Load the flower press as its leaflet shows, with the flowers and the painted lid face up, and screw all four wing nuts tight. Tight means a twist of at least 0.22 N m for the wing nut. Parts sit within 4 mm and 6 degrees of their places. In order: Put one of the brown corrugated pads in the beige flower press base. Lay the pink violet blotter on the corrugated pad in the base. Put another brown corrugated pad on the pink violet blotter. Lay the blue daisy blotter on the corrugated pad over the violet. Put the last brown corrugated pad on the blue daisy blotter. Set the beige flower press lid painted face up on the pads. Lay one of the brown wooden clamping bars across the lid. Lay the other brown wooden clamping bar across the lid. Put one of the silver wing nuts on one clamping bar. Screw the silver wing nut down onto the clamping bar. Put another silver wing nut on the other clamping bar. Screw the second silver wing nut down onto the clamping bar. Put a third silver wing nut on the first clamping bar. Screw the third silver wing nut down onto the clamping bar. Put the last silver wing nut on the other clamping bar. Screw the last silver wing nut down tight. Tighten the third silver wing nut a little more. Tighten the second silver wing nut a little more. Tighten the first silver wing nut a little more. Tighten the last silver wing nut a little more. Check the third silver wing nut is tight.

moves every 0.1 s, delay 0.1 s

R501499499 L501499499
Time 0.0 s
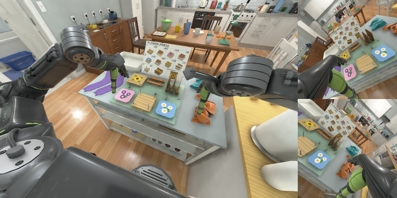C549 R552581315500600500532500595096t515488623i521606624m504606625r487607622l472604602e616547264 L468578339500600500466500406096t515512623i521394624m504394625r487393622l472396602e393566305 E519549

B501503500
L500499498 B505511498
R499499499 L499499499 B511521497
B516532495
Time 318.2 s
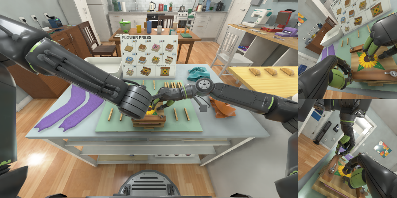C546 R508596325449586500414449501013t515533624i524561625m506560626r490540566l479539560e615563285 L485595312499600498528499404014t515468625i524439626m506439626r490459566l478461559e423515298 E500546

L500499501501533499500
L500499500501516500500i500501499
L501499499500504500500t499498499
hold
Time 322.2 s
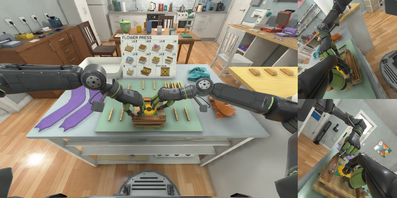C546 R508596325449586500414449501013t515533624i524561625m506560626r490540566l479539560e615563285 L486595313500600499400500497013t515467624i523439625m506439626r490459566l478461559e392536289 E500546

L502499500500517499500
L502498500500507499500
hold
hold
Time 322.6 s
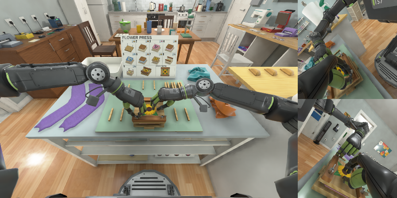C546 R508596325449586500414449501013t515533624i524561625m506560626r490540566l479539560e615563285 L486595313500600499401500512011t515466624i523441625m506439626r490459566l478461559e393539291 E500546

L501499500i501500500
hold
L501498500500502500500
L502498500500511500500t496494498e507501506
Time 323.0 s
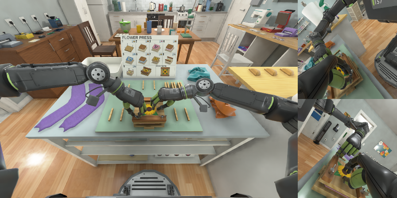C546 R508596325449586500414449501013t514533624i524561625m506560626r490540566l479539560e615563285 L486595313500600499401500513011t515466624i524440625m506439626r490459566l478461559e393540291 E500546

Rt500496501 L502499500500522500500
L503499499500527500500i499500500
L503499499500526500500
L502499499500517500500
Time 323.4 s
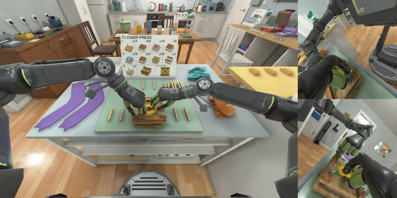C546 R509596325449586500414449501012t515533624i524561625m506560626r490540566l479539560e615563285 L487595313500600499409501542013t518467625i524439626m506439626r490459566l478461559e397542295 E500546

L502499499500507500500t492493498
Lt491493497
Lt490493497i501503500
Rt500496501 L501499499500503500500t489493497i501503500
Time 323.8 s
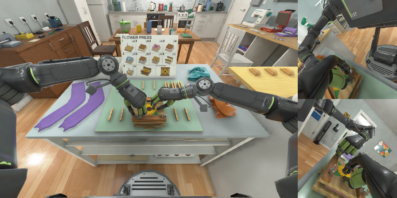C546 R509596325449586500414449501012t515533624i524561625m506560626r490540566l479539560e615563285 L487595313500600499414501550014t519467625i523438626m506439626r490459566l478461559e400543297 E500546

L502499499500513500500i501503499e510499507
L502499499500522500500t488492497
Rt501496501 L502499499500517500500i501504498
Lt484491496i501505498
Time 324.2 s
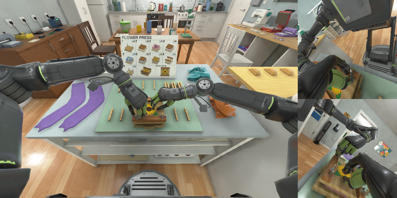C546 R508596325449586500414449501012t515534624i524561625m506560626r490540566l479539560e615563285 L487595313500600499425501567015t522468625i523437626m506439626r490459566l478461559e404544300 E500546

Rt500495502 Lt482491496i501506498
Rt500495502 Lt482491496
L501499499500499500500t481491496
L500499499500482500500t480490495i500507498
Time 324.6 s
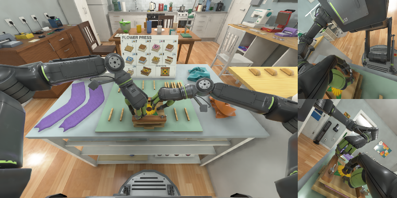C546 R508596325449586500414449501012t515534625i524561625m506560626r490540566l479539560e615563285 L487595313500600499426501567015t520468625i524438625m506439626r490459566l478461559e404544300 E500546

L499498500501464500500t480489495e476490481
Rt500494501 L500493500501459500500t481489495
L500487501500462499500t484490495e482479479
L501481502500467499500t488491495
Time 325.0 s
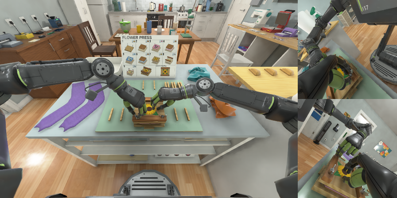C546 R509596326449586500414449501012t515533625i524561625m506560626r490540566l479539560e616563285 L486593313500600499401500517010t505466623i524442624m506439626r490459566l478461559e394538292 E500546

L501480501500473499500i500501500
L500488500500480500500t510505503i500497501
Rt500493501 L500496502500485500500t513508505i500496502
L500499504500484500500t513508504
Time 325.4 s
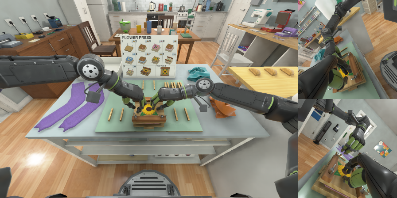C546 R508596325449586500414449501011t515534624i524561625m506560626r490540566l479539560e615563285 L487588314500600499401500487005t505461621i524442624m506439626r490459566l478461559e392532287 E500546

L500500505500480500500t507504502e504482494
Rt500493501 L501499507500474500500
L501499509500469500500
Rt500493501 L501499510500465500500
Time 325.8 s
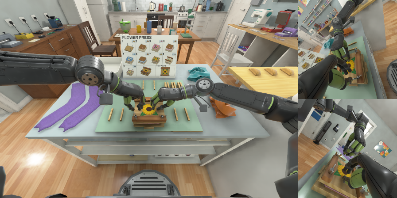C546 R508596325449586500414449501012t515534624i524561625m506560626r490540566l479539560e615563285 L487588317500600499414499450012t514467624i524440626m506439626r490459566l478461559e394522284 E500546

L501500511500463500500
L502500511500462500500
L502499511501461500500
L502499511501461500500
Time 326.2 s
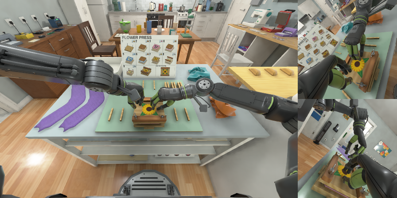C546 R508596325449586500414449501012t515533624i524561625m506560626r490540566l479539560e615563285 L487589323500600499453499412012t514467625i524440626m506439626r490459566l478461559e404514287 E500546

Rt500493502 L502499511500461500500e538483512
L501499512500462500500e541484511
L501499512500462500500e541488510
L501499512500461500500e541492510
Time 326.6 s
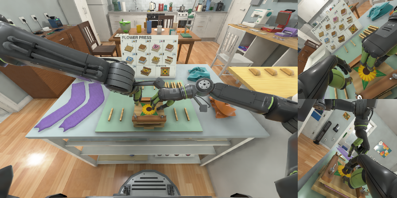C546 R508596325449586500414449501012t515534624i524561625m506560626r490540566l479539560e615563285 L488589328500600499509499400012t514467625i524440626m506439626r490459566l478461559e420508292 E500546

L501498511500462500500e540495510
L501498512500462500500e534506514
L500498512500462500500e530513516
L500499511500462500500
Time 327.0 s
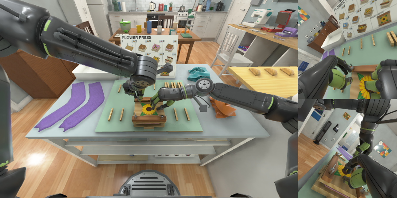C546 R508596325449586500414449501012t515534624i524561625m506560626r490540566l479539560e615563285 L488588334500600499562499422012t514467625i524440626m506439626r490459566l478461559e435509297 E500546

L500498511500464500500
L500499511500466500500
L500499510500470500500
Rt500492502 L499499508500475500500
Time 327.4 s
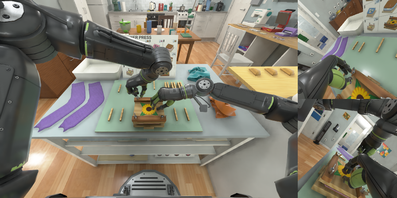C546 R508596325449586500414449501012t515534624i524561625m506560626r490540566l479539560e615563285 L489588339500600499593500462012t514467625i524440626m506439626r490459566l478461559e446514301 E500546

L499498506500480500500
Rt499491502 L500499504500485500500e512504502
L500499503500490500500
L499499501500495500500
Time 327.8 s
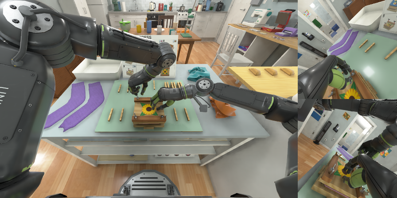C546 R508596325449586500414449501012t515534624i524561625m506560626r490540566l479539560e615563285 L489588341500600499599500485012t514467625i524440626m506439626r490459566l478461559e451516302 E500546

hold
L499499499
hold
L498500499
Rt500491501 L494503497
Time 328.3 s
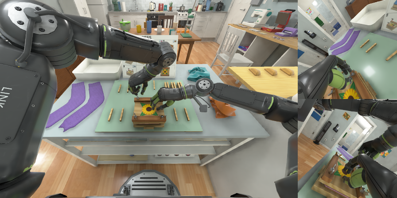C546 R508596325449586500414449501012t515534624i524561625m506560626r490540566l479539560e615563285 L489588341500600499599500487012t514467625i524440626m506439626r490459566l478461559e451517302 E500546

L490508496
L491511497
L496513498500503500500
Rt500491502 L498512499500519500500
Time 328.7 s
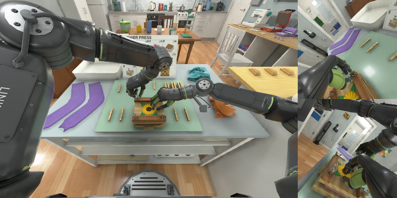C546 R508596325449586500414449501012t515533624i524561625m506560626r490540566l479539560e615563285 L486593340500600499599500485012t514467625i524440626m506439626r490459566l478461559e448518303 E500546

L498509500500537500500
L497504500500545500500
L498501500500547500500e463501497
L498500500500547500500
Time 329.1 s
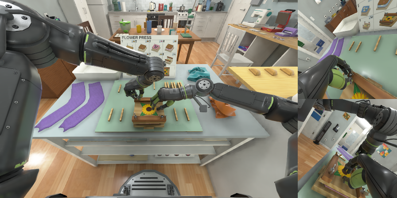C546 R508596325449586500414449501012t515533624i524561625m506560626r490540566l479539560e615563285 L485596340500600499578499437013t515467625i524439626m506439626r490459566l478461559e440516302 E500546

L498500501500547500500i500501499
L499500501500546500500e457502489
L499500501500547500500
L499499501500547500500e457511487
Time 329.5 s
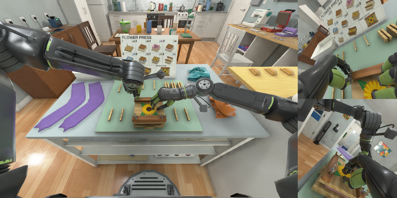C546 R508596325449586500414449501012t515533624i524561625m506560626r490540566l479539560e615563285 L485596341499600499509499400013t515468625i524439625m506439626r490459566l478461559e418518298 E500546

L500499500500546499500
Rt500492502 L500500500500543499500t499499499e468513489
L500500500500541499500t499498499
L501499500500539500500
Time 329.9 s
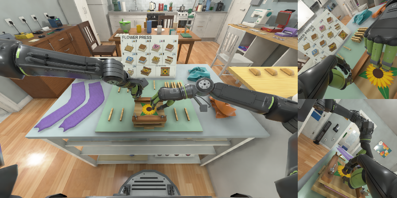C546 R508596325449586500414449501013t515533624i524561625m506560626r490540566l479539560e615563285 L486596342499600499447498415014t515467624i524438625m506439626r490459566l478461559e404524293 E500546

L501499500501536500500
L501499500501534499500i499503500e489529504
L501499500500522499500
L500499499500509500500i500503499
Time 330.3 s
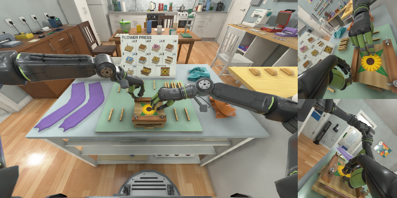C546 R508596325449586500414449501012t515533624i524561625m506560626r490540566l479539560e615563285 L486596342500600499417500445014t516468624i523439626m506439626r490459566l478461559e400531294 E500546

hold
hold
L500500499500512500500t497496499i500503499
L501499499500524500500
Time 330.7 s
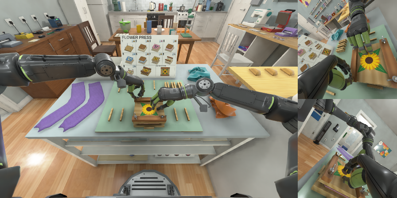C546 R508596325449586500414449501012t515533624i524561625m506560626r490540566l479539560e615563285 L486595342500600499414499450014t516468624i523438625m506439626r490459566l478461559e399534294 E500546

Rt499492501 L501499500500528500500i500504499
L501499499500526500500t497496499
L501499499500517500500
Lt496495499
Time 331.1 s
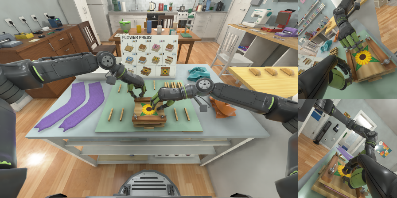C546 R508596325449586500414449501012t515533624i524561625m506560626r490540566l479539560e615563285 L486595342500600499401500484014t516468625i523438625m506439626r490459566l478461559e401542297 E500546

Li500504499
Lt496494499
L500499499500503500500i501505499
L500499499500512500500t495494498
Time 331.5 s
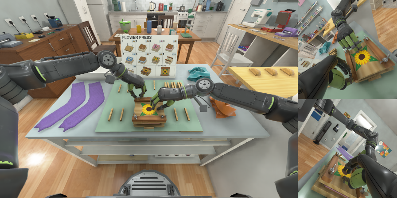C546 R508596325449586500414449501013t515533624i524561625m506560626r490540566l479539560e615563285 L486595342500600499401500487014t516468625i523439625m506439626r490459566l478461559e401543298 E500546

L501499499500522500500t495494498
Rt499493502 L501499499500527500500t495494498e516509511
L501499498500526500500t495493498i499505499
Rt499493502 L501499498500517500500
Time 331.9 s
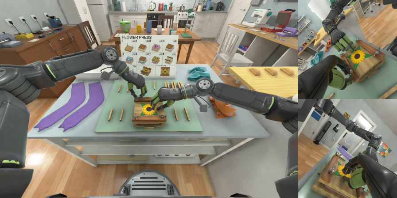C546 R508596325449586500414449501012t515534624i524561625m506560626r490540566l479539560e615563285 L487595342500600499403500522015t517469625i524438626m506439626r490459566l478461559e407546302 E500546

Lt493492497i499506498
hold
Lt492491497
L500499499500502500500t491490497
Rt499492501 L500499499500510500500
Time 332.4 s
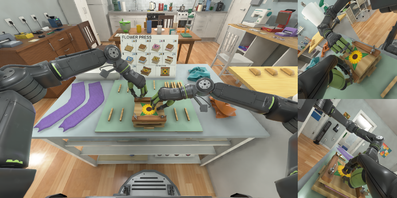C546 R508596325449586500414449501012t515534624i524561625m506560626r490540566l479539560e615563285 L487595342500600499404500527015t518469625i523439626m506439626r490459566l478461559e408547303 E500546

L500499499500519500500t490489497i500506498
L501499498500524500500t489489496i501507498e521503510
L501500498500523500500
L500500497500516500500t484488495i501509497
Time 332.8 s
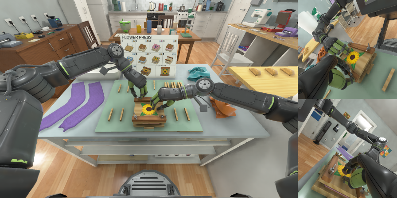C546 R508596325449586500414449501012t516534624i524561625m506560626r490540566l479539560e615563285 L487595343500600499414501551016t523470625i522437626m506439626r490459566l478461559e416549306 E500546

Lt482487495
L498500497500503501500i501509497
Lt480486495
L498499497500498501500t479485494i502510497
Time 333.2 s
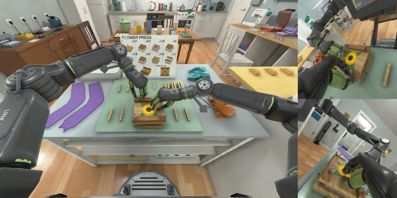C546 R508596325449586500414449501012t516534624i524561625m506560626r490540566l479539560e615563285 L488596342500600499418501558016t525470625i522438626m506439626r490459566l478461559e417549307 E500546

Rt498491502 L497500498500478501500t477485494e480495491
L496500499500458500500t476484494
Rt497491502 L496499498500455499500t477483493i501510497
L498497499500462499500t480484492e475485483
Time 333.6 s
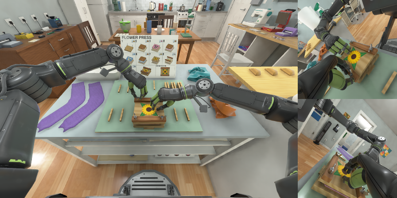C546 R508596325449586500414449501012t515533624i524561625m506560626r490540566l479539560e615563285 L487596342499600499402500519014t516468625i525438626m506439626r490459566l478461559e405546301 E500546

L499493500500471499500i499510497
L499487500501478499500t488486493
L499480501501479500500
L500477500501479499500
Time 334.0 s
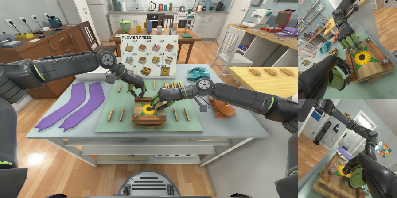C546 R508596325449586500414449501012t515533624i524561625m506560626r490540566l479539560e615563285 L486594342500600499402500481010t506464623i526439626m506439626r490459566l478461559e400541297 E500546

L502482492500490497500t506501502i499500500
R499500499 L505488486501503493500t511511506i500493502e490500492
R498488499500499500500t499493501 L505494481502511487500t512512506i500492503
R497475497500498500500e500487502 L504498478503514482500t510508504
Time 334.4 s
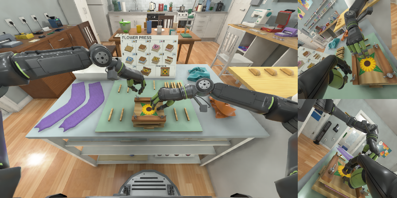C546 R508596325449586500414449501013t514532625i524561625m506560626r490540566l479539560e615563285 L488587340505600500406505466001t505458621i524445624m506439626r490459566l478461559e397536294 E500546

R498472495502491498500t501501500e495486507 L504500474504516479500
R500480494504483495500t501505499e489489513 L504501473505517477500
R502490494507476492500t501506499 L504506476504515479500t501501500
R504496492508470490500 L503514481503513483500
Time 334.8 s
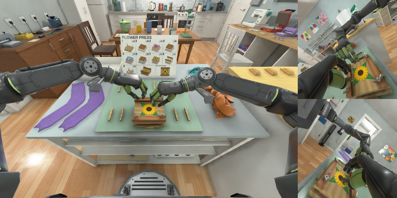C546 R508586323454589495413454483016t514530625i524561625m506560626r490540566l479539560e611557290 L491585328538592501408538491012t515466625i524440626m506439626r490459566l478461559e387555287 E500546

R505497491509467489500 L503520489502508490500
R505498490509465489500e469487525 L501525495501503496500e499518497
R505498490510464488500e467484523 L501516497500501499500
R505498490510465488500e466485521
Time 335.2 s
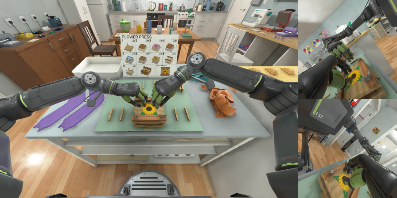C546 R511586319473596490427472437013t515532625i524561625m506560626r490540566l479539560e598553300 L492594324550587499413550501013t515467625i524440626m506439626r490459566l478461559e386564285 E500546

R504499489509468489500e467486518
R504499490508471490500e471486514 L500499499500500500500
R504499492507475491500
R503499493506480493500
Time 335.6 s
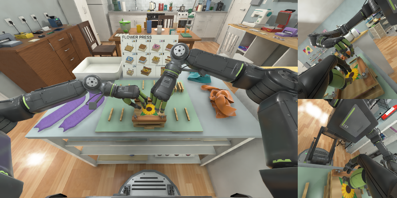C546 R514586315492600495461492408013t515532625i524561625m506560626r490540566l479539560e587548306 L493595324550587499413550501013t515467625i524440626m506439626r490459566l478461559e386564285 E500546

R503499494504485495500
R502499496503490496500
R501499498501495498500
L501499499
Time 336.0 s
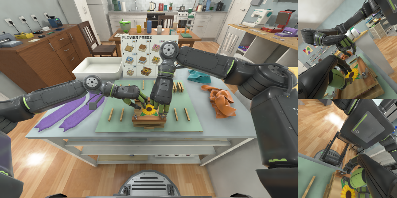C546 R515586314499600499479499402013t515532625i524561625m506560626r490540566l479539560e583546307 L493595324550587499413550501013t515467625i524440626m506439626r490459566l478461559e386564285 E500546

R501499499500500500500
hold
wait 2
R501500498 L501499499
R502500498 L502499499
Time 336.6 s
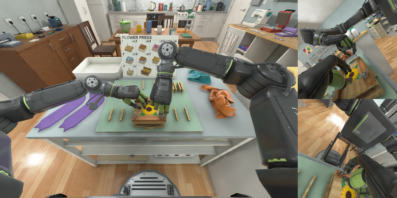C546 R515586314500600499481499402013t515532625i524561625m506560626r490540566l479539560e583546307 L493595324550587499413550501013t515467625i524440626m506439626r490459566l478461559e386564285 E500546

hold
hold
hold
R502503495 L500504500
R502507491 L500508500500501500500
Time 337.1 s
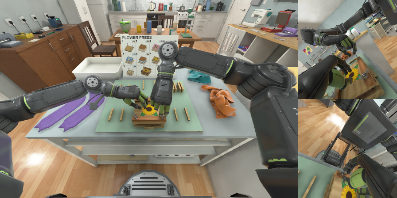C546 R516587314500600499481499402013t515532625i524561625m506560626r490540566l479539560e584547307 L493595324550587499413550501013t515467625i524440626m506439626r490459566l478461559e386565285 E500546

R502510493 L500508499
R501512497500503500500 L500506499
R500512498500521500500e519504492
R500510498500540500500e533499484
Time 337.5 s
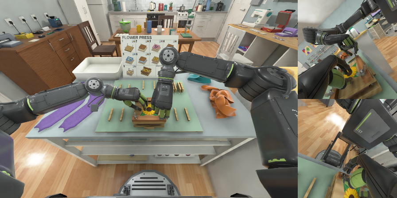C546 R516591312500600499479499402013t515532625i524561625m506560626r490540566l479539560e585549307 L493598324550586498414550502012t515466624i524440626m506439626r490459566l478461559e386566285 E500546

R501504498500549501500
R500500498501552501500 Lt499503500
R499499499501552500500m500499499e536491474
R499499499500551501500t501501500 Lt499503500
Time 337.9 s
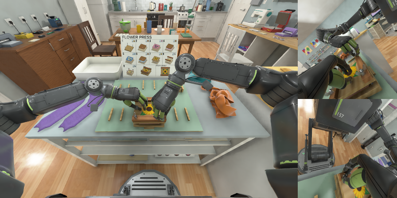C546 R515593311500600500417500444014t514532625i524561625m506562626r490540566l479539560e604546296 L493598324550587498414550502011t515466624i524440626m506439626r490459566l478461559e386566285 E500546

R499499500500548501500e526484475
R499499500500545501500e517474478 Lt499503501
R499498500500541501500m500497499
R499498500500538501500 Lt499504501
